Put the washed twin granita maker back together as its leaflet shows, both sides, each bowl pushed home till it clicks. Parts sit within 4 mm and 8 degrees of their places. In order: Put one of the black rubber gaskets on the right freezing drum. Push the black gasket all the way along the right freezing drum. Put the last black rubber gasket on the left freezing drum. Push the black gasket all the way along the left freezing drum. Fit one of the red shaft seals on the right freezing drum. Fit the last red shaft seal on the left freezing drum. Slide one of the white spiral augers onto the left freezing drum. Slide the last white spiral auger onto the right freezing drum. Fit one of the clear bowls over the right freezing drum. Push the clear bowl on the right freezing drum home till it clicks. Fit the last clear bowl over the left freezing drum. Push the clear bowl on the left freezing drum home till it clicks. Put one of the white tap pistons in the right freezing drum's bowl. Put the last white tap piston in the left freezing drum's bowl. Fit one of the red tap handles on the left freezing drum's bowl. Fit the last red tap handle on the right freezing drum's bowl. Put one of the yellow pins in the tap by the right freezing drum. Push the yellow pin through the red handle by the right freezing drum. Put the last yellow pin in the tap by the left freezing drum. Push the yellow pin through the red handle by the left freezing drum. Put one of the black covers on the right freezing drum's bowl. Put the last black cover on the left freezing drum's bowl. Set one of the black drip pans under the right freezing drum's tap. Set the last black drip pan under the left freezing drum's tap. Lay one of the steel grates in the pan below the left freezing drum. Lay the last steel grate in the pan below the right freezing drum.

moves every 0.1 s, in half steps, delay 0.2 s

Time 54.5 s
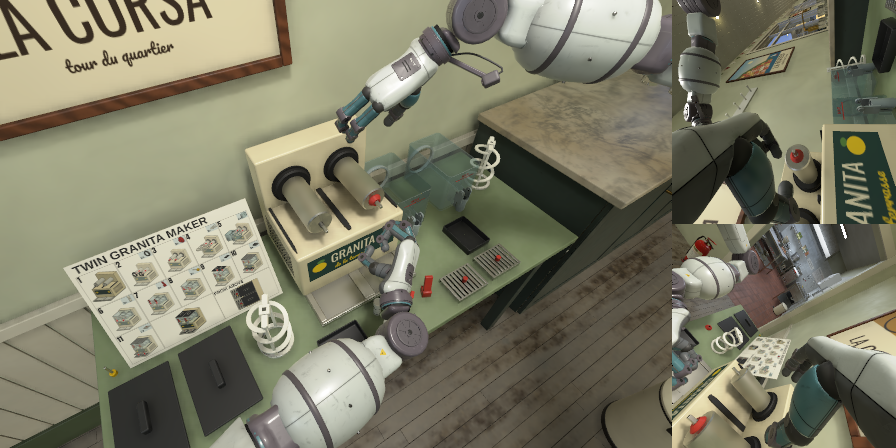C549 R515595399469589533417492444082t521507653i530609654m506609654e661561375 L519654375447523581438554444025t524474633i525411635m508445592e446636242

L448514441474490474500e471464438
L447510443474490474500e472458436
L448510441475490475500e473456434
L447512440475490475500e475454431
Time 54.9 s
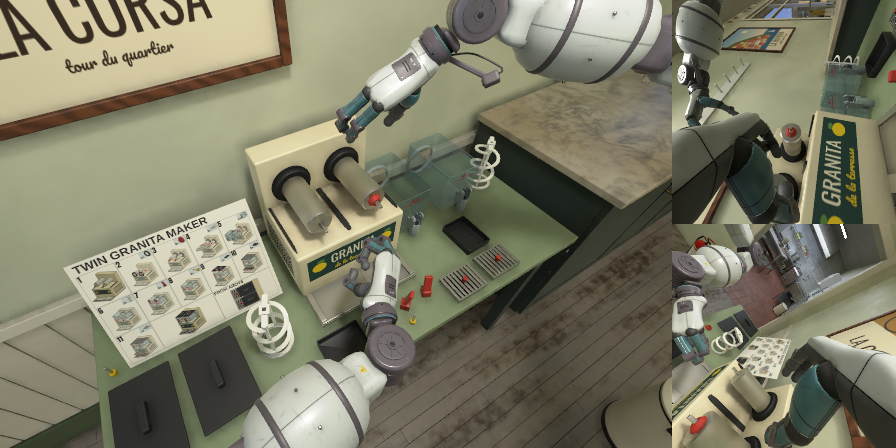C549 R515595399469589533417492444082t521507653i530609654m506609654e661561375 L508658362448548571453553430026t524474634i525410635m508446593e439629228

L446512442474492474500e479450431
L447512443474492474500e482448430
L448512441474490474500e483448428
L446512442474490474500e489448430
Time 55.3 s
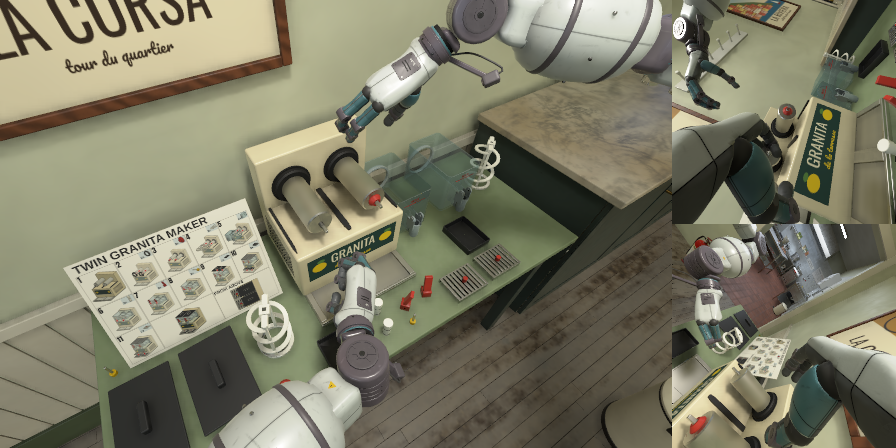C549 R515595399469589533417492444082t521507653i530609654m506609654e661561375 L496662348455569557467547418026t524474634i525410635m508446593e434620213

L446514442474490474500e492450429
L445512444475492475500e495448431
L443514443474492474500
L443514443474490474500
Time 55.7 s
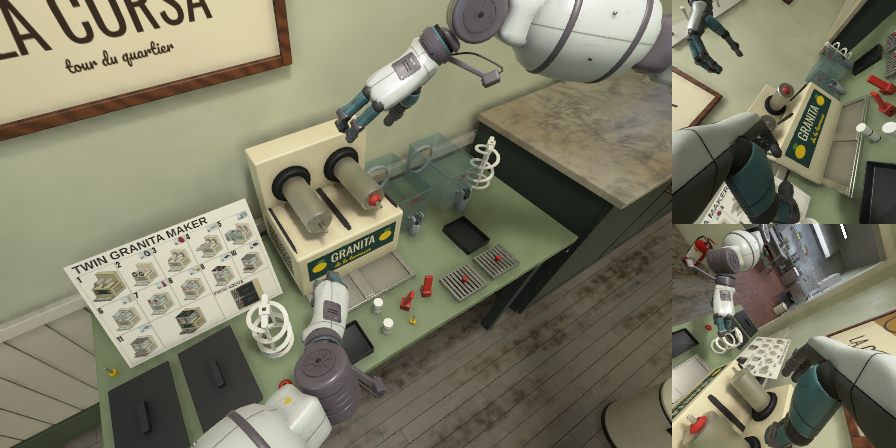C549 R515595399469589533417492444082t521507653i530609654m506609654e661561375 L487665336465584542480537409026t524474634i525410635m508446593e432609198

L443514443474490474500
L445514444474492474500
L443516443474492474500
L445524446474490476500
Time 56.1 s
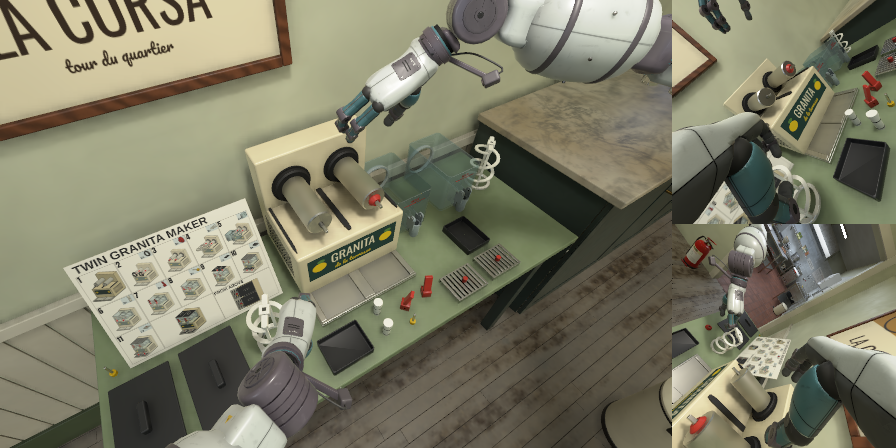C549 R515595399469589533417492444082t521507653i530609654m506609654e661561375 L475668323480595524492522403026t524474634i525410635m508446593e432600184

L456546457480492482500
L470568472487496486500
L485574487492498493500
L495570497e496512519
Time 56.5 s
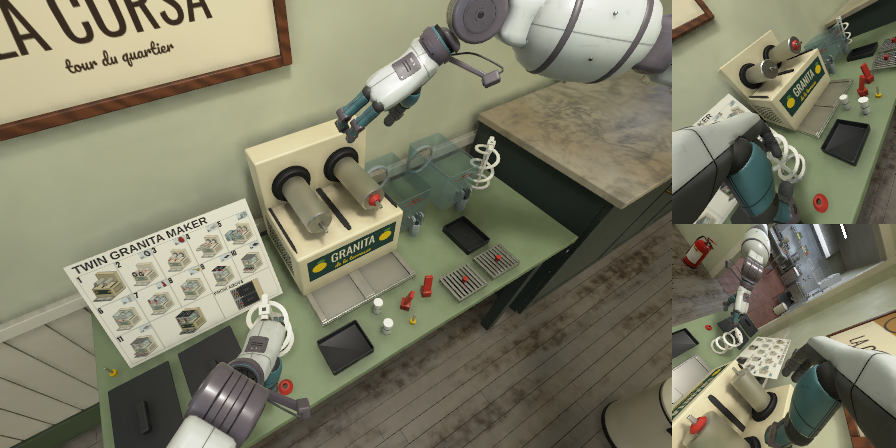C549 R515595399469589533417492444082t521507653i530609654m506609654e661561375 L465675311496600507500507400026t524474634i525410635m508446593e434596174

L500568500
L502566501500500500500
L501566498
L501564498
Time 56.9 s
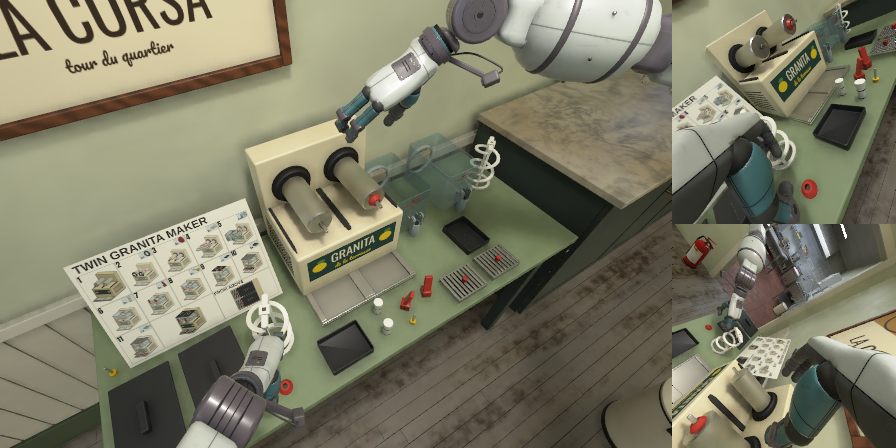C549 R515595399469589533417492444082t521507653i530609654m506609654e661561375 L463692309499600503501503400026t524474634i525410635m508446593e434599177

L500560500
L500550500
L498528499
hold
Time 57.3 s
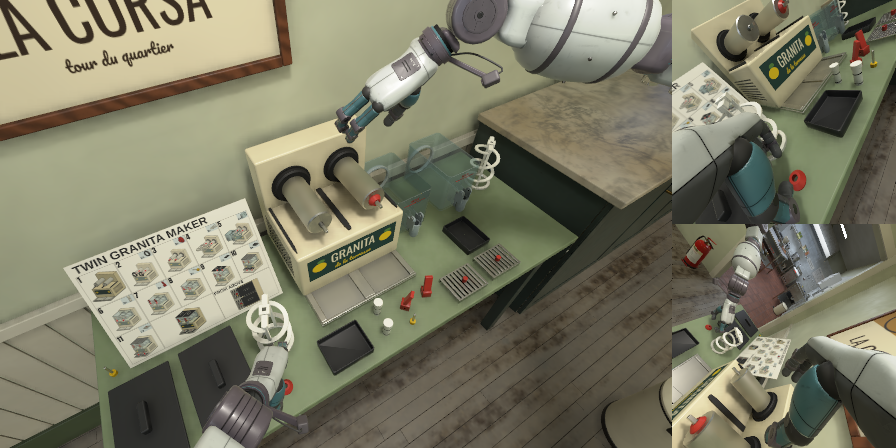C549 R515595399469589533417492444082t521507653i530609654m506609654e661561375 L464704309499600503501503400026t524474634i525410635m508446593e434604180

hold
hold
L503516499
L503530499
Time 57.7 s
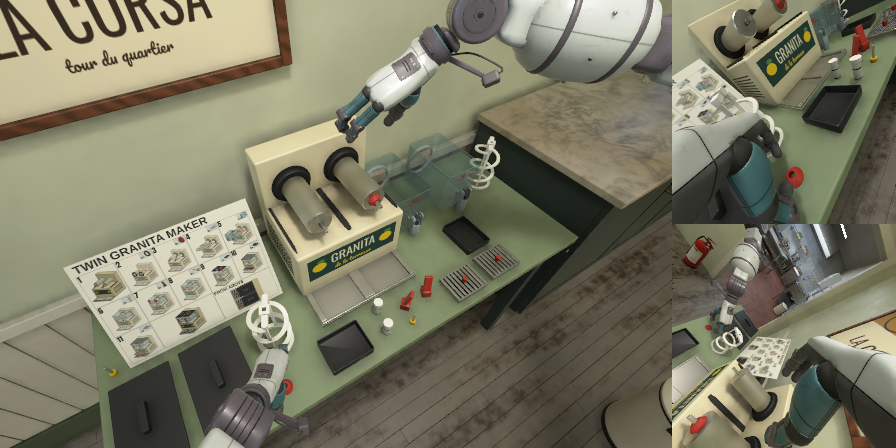C549 R515595399469589533417492444082t521507653i530609654m506609654e661561375 L463707309499600503501503400026t524474634i525410635m508446593e434606181

L503536499
L500532500e499508513
L500526500
L500518500
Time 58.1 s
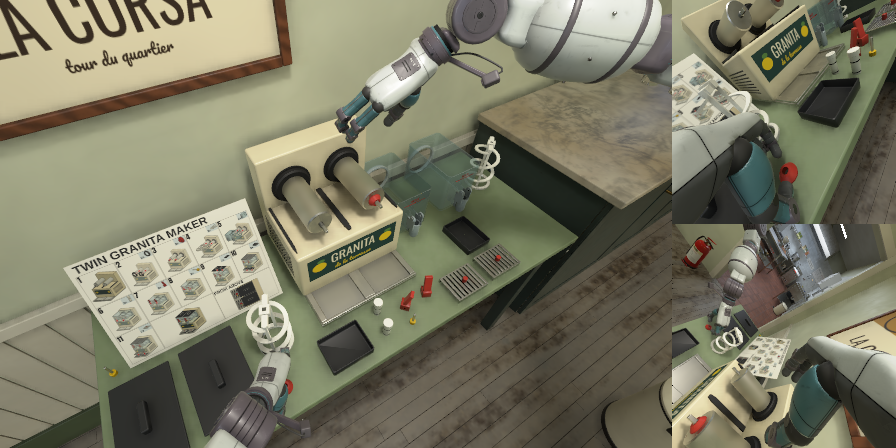C549 R515595399469589533417492444082t521507653i530609654m506609654e661561375 L464712309499600503501503400026t524474634i525410635m508446593e434608182

hold
hold
L500504500
Lt500496500i500503500
Lt500495500i500505500
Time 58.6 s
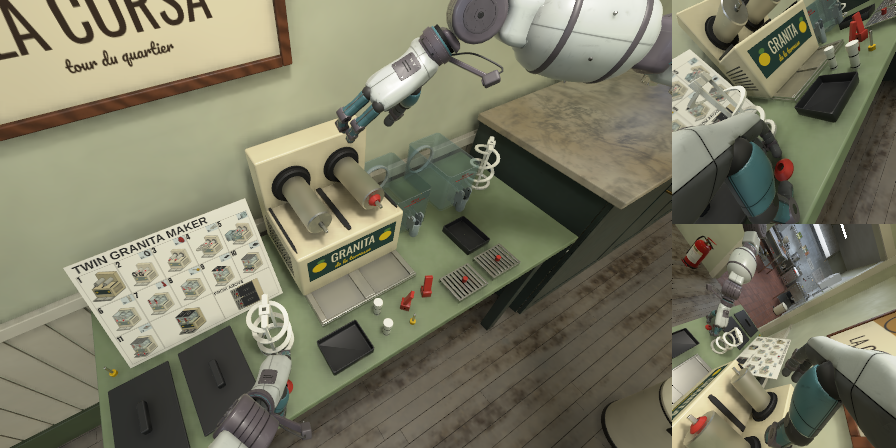C549 R515595399469589533417492444082t521507653i530609654m506609654e661561375 L464716309499600503501503400025t524474633i525410635m508446593e434609184

hold
Lt500497500i501505500
Li501504500
Lt500498500i501504500
Lt500498501i500504501
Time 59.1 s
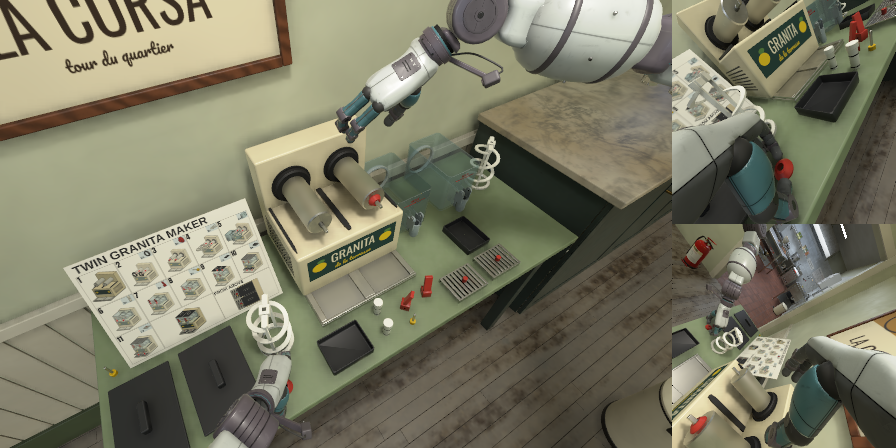C549 R515595399469589533417492444082t521507653i530609654m506609654e661561375 L464716309499600503501503400019t524470633i525415635m508446593e434609184

Lt500497501i500504501
Lt500501500i499500500
Lt500497498i500503498m500500498
Lt501494497i501506497m500501496
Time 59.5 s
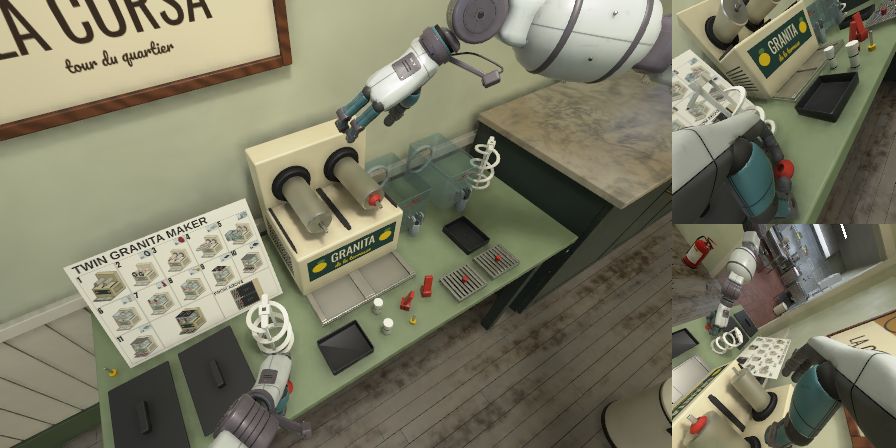C549 R515595399469589533417492444082t521507653i530609654m506609654e661561375 L464716309499600503501503400015t524468634i526419636m508446593e434609184

Lt501491498i501508497
Lm500500496
Li502510496m500500496
L500500500t501492497m500500496
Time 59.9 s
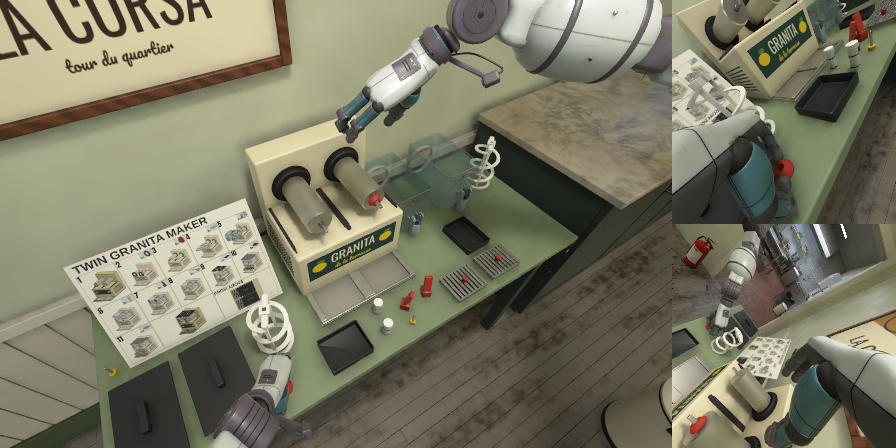C549 R515595399469589533417492444082t521507653i530609654m506609654e661561375 L464716309499600503501503400014t524467633i526419635m508446590e434609184

L500492500m500500496
L500484500t501493497i501508497m500500496
L500478500t501496498i501505498m500500496
L500474500m500500496
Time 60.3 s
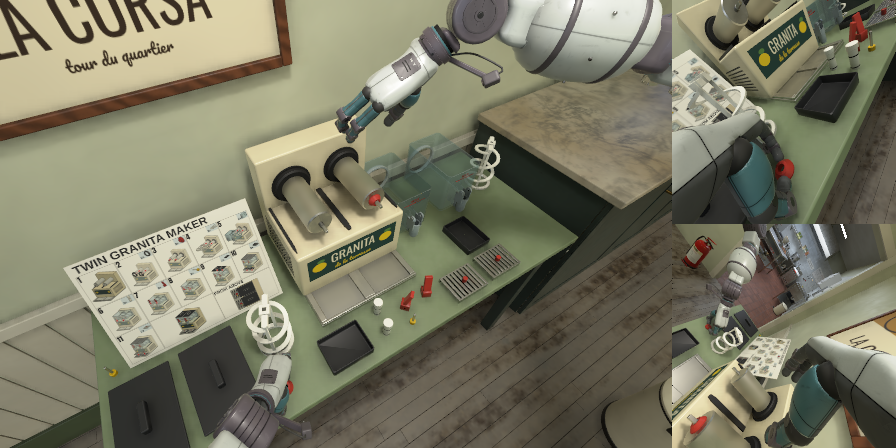C549 R515595399469589533417492444082t521507653i530609654m506609654e661561375 L464716309499600503501503400013t524467634i526419635m508446584e434609184

L500466500m500499497
L500470500m500498498
hold
L500498500
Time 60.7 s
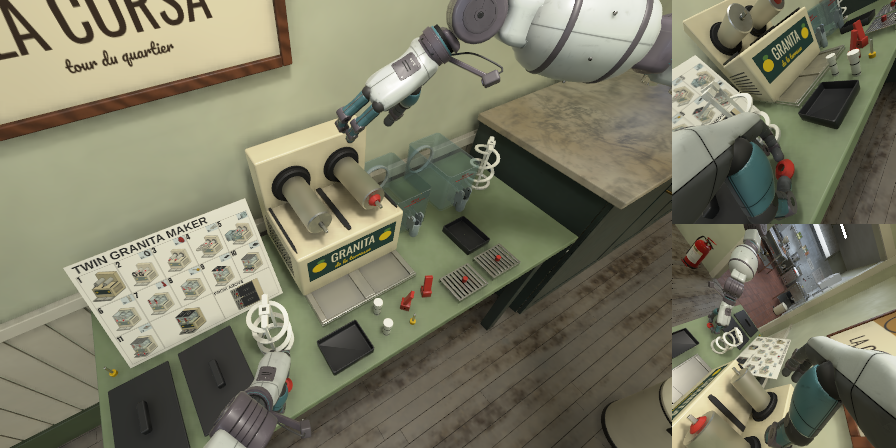C549 R515595399469589533417492444082t521507653i530609654m506609654e661561375 L464711309499600503501503400013t524467634i526419635m508446580e434607182

hold
hold
L500476500
L500450500
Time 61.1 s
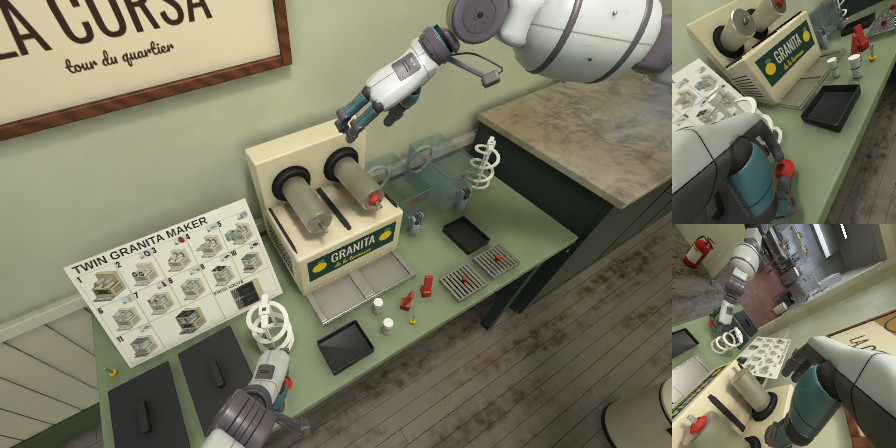C549 R515595399469589533417492444082t521507653i530609654m506609654e661561375 L464708309499600503501503400014t524467634i527419635m508444578e434606181

L500434500t500496498i500505498
L501430498t500497498
L502426501
L502428501500500500500t500496498
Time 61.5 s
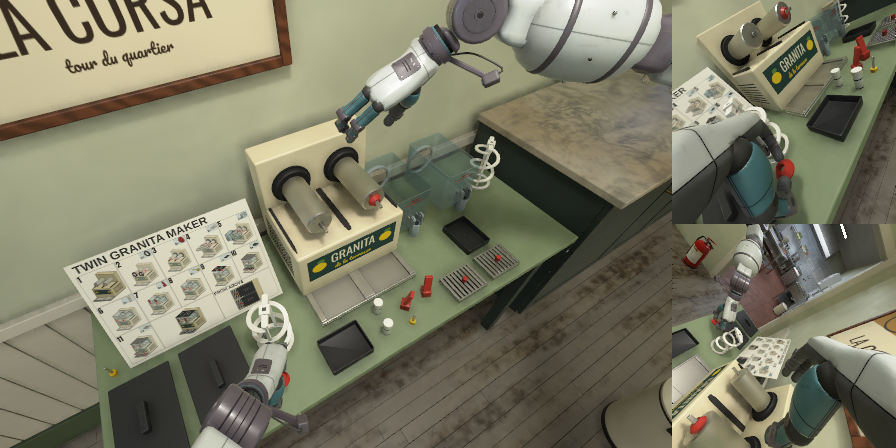C549 R515595399469589533417492444082t521507653i530609654m506609654e661561375 L464697309499600503501503400014t524467634i526419635m508444578e434603179

L503430504501502503500t500495498i501506498e500474488
L508434511503504506500t500497498i501504498
L515448522509510517500t500496498i501505498
L525464533512514523500t500497498
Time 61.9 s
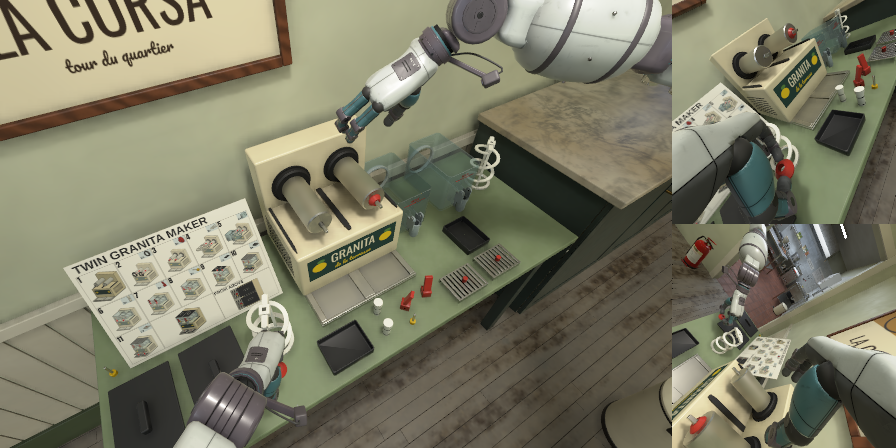C549 R515595399469589533417492444082t521507653i530609654m506609654e661561375 L464682309497600504500504400014t524467634i526419635m508444578e434598175

L530476537515516527500t500496498
L530480540516516529500t500497498
L529482539517516530500t500496498
L529482539517516530500
